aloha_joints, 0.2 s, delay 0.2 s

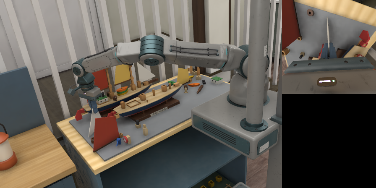R joints -64 71 -47 51 43 74 -81, 545 486 121, 2 -6 -100, 95 33 0, 3. Torso joints 570. Base. Camera -566 868 703, 78 -46 -42, -55 -82 -13
[-1.112, 1.238, -0.825, 0.882, 0.744, 1.287, -1.406, 0.03, 0.570, 0.000, 0.000, 0.000]

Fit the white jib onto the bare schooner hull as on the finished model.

[-1.111, 1.212, -0.832, 0.876, 0.733, 1.319, -1.377, 0.00, 0.570, 0.000, 0.000, 0.000]
